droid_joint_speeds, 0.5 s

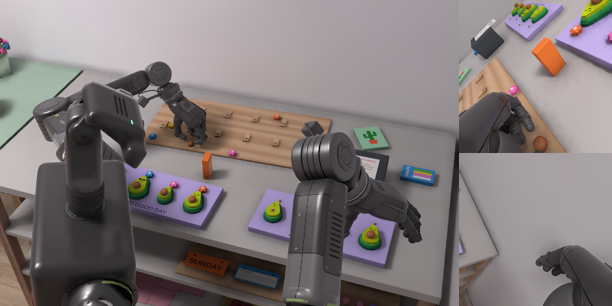R joints 122 40 -69 97 -100 103 -126, 518 -176 328, 0 0 -100, 100 0 0, 96, tips 15 -12 123, 21 106 124, 4 106 125, -13 107 122, -28 104 102. L joints 131 116 -113 99 109 -77 -59, 305 542 17, 0 0 -100, -74 68 0, 15, tips 17 -26 106, 17 -68 108, 7 -44 75, -10 -41 66, -21 -39 60. Torso joints 181. Base. Camera 173 -760 1034, 14 76 -63, 98 -21 -3

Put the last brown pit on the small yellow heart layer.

[0.00, 0.00, 0.00, 0.00, 0.00, 0.00, 0.00, 0.00, 0.000, 0.000, 0.000, 0.000, 0.000, 0.000, 0.000, 0.000, 0.000, 0.000, 0.000, 0.000, 0.000, 0.000, 0.000, 0.02, 0.01, -0.06, -0.01, -0.01, 0.04, -0.03, 0.84, 0.000, 0.000, 0.000, 0.000, 0.000, 0.000, 0.000, 0.000, 0.000, 0.000, 0.000, 0.000, 0.000, 0.000, 0.000, 0.000, 0.000, 0.000, 0.000]
